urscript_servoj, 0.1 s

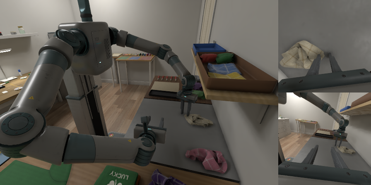R joints 40 64 -69 93 -27 56 -108, 500 -234 935, 0 97 -26, 100 0 0, 56. L joints 72 16 -103 70 -103 66 -58, 665 82 773, 2 -1 -100, -89 45 -2, 34. Torso joints 793. Camera 591 -769 1377, -27 85 -46, 96 28 -5
servoj([0.6925, 1.1094, -1.1969, 1.6284, -0.4695, 0.9857, -1.8806]) # right
rq_move(144) # right
servoj([1.2495, 0.2872, -1.7959, 1.2250, -1.7890, 1.1561, -1.0178]) # left
rq_move(186) # left
set_torso([0.793])

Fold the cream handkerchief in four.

servoj([0.6938, 1.1089, -1.1969, 1.6275, -0.4697, 0.9864, -1.8792]) # right
servoj([1.2463, 0.2846, -1.7977, 1.2191, -1.7890, 1.1536, -1.0287]) # left
rq_move(200) # left
